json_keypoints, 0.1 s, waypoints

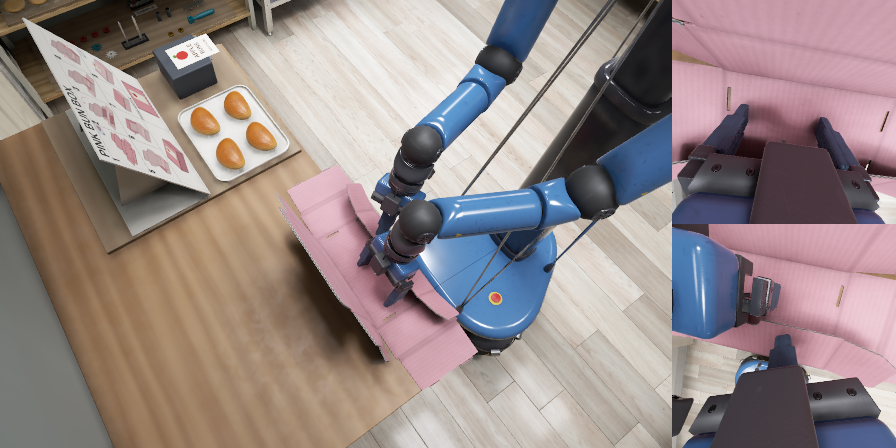R 520 -54 942, 39 16 -91, 38 -92 0, 0. L 590 30 918, 28 -1 -96, -3 -100 0, 94. Base. Camera 868 264 1866, -26 -37 -89, -84 53 2
{"right": {"points": [473.7, -73.6, 1051.3, 516.2, -45.1, 942.3, 523.8, -63.6, 942.3]}, "left": {"points": [556.3, 30.6, 1033.5, 588.7, -27.2, 918.4, 591.6, 86.7, 918.4]}, "base": [0.0, 0.0, 0.000]}

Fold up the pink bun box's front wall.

{"right": {"points": [468.7, -71.4, 1050.9, 512.0, -42.4, 942.4, 519.6, -60.9, 942.3]}, "left": {"points": [554.8, 31.7, 1020.3, 583.9, -25.9, 904.2, 588.0, 88.0, 904.7]}, "base": [0.1, -0.1, 0.001]}
